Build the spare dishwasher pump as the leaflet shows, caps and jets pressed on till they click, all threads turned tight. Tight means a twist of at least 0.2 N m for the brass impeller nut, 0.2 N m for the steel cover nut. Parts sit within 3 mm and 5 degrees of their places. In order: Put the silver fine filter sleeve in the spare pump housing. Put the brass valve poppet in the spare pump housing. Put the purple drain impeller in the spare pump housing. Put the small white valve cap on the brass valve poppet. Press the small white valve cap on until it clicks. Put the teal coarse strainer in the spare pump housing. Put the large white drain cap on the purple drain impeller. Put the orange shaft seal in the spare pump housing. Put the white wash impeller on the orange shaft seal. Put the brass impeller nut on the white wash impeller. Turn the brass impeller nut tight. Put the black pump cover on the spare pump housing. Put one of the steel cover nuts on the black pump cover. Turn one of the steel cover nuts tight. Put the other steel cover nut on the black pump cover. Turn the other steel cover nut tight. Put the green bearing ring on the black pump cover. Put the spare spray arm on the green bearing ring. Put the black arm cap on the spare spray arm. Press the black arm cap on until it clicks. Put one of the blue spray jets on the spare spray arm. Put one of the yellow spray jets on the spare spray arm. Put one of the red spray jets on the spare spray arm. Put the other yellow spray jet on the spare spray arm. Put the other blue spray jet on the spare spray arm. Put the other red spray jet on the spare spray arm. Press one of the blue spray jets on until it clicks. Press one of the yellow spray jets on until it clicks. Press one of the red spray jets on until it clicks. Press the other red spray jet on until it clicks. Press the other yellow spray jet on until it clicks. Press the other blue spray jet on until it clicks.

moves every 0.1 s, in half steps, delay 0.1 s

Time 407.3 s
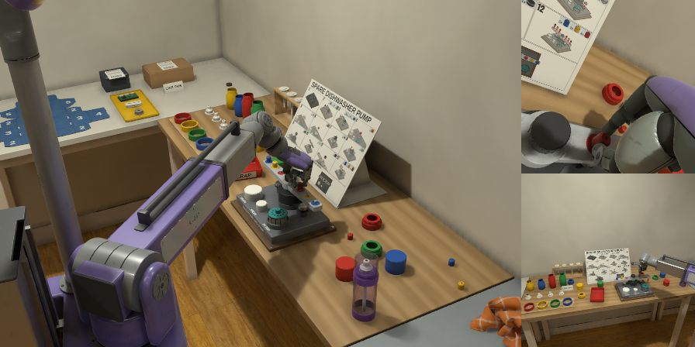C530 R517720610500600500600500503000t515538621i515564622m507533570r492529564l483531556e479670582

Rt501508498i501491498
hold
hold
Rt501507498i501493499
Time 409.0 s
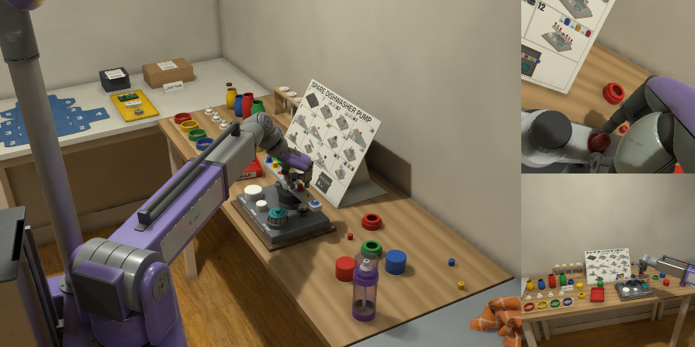C530 R517719610501600500600499504009t515527622i515570623m507534580r492529571l482531564e479669580

R529472420500480500500l501500504
R540490394500472500500m500501503r500501503l500501502
R545500381500468500500m499501503l500501502
R548506379500466500500i500499500m499501505r500502502l500502503
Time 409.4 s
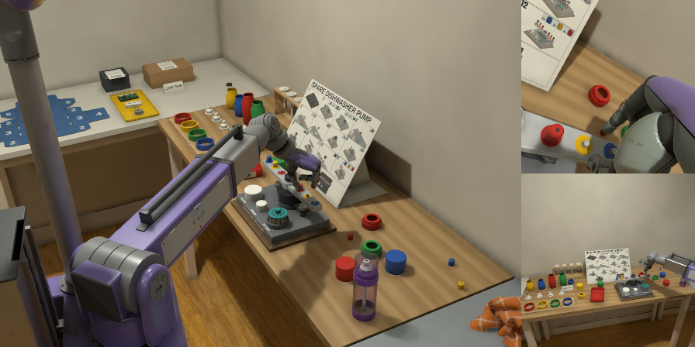C530 R523715593500600500598500519010t515527622i515569623m507535583r492530577l482531568e485666558

R552508380500466500500t501505499i501497500m500501503r500501500l500501502
R557510383500468500500t500501500i500501500m500501502r500501500l500501502
R566510389500468500500t500499500i500501500
R577510397500466500500i500501500
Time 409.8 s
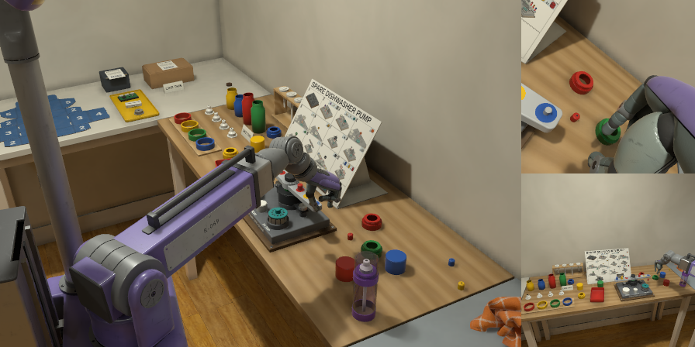C530 R534717569500600501591500541008t515529622i515568623m506536586r492531578l482532570e495668532

R587510408498466500500
R597510418498468498500
R605508426500468498500
R612508433500466498500
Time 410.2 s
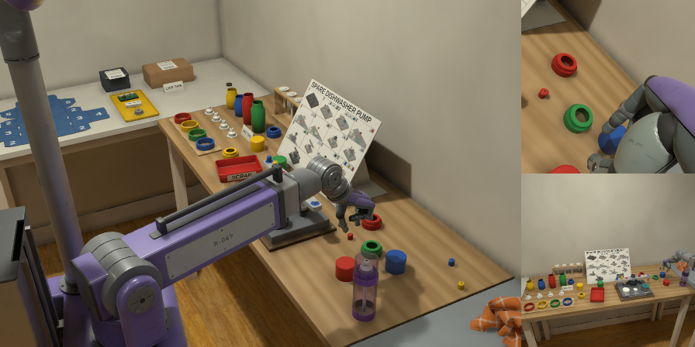C530 R552719551500600501579500561010t515527622i515568623m506536587r492532578l482532570e515670515

R616508444498466500500
R620508454498466500500
R623508460500468500500
R622508464500468498500
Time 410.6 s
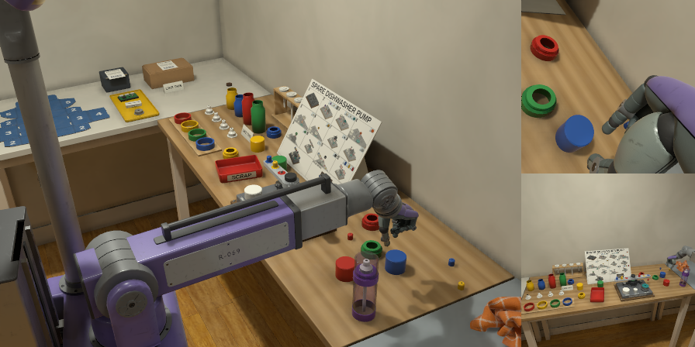C530 R577721541499600500562501579010t515527622i515568623m506536587r492532578l482532570e543672506

R622510464500468498500
R620518466500466498500
R615532467500466500500
R596552473500470500500
